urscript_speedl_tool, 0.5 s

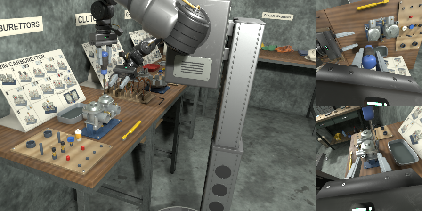R -173 420 1187, -33 42 -84, -93 0 37, 48. L -217 291 1125, 1 100 -1, -69 1 -72, 33. Base. Camera 1428, 3 40 92, 100 -6 0

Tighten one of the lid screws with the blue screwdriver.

speedl(in_tool([0.000, 0.000, 0.000, 0.00, 0.00, 0.00]), a=5) # right
rq_move(145) # right
speedl(in_tool([-0.007, -0.010, 0.002, 0.01, -0.01, -2.16]), a=5) # left
rq_move(255) # left
set_base([0.000, 0.000, 0.000])
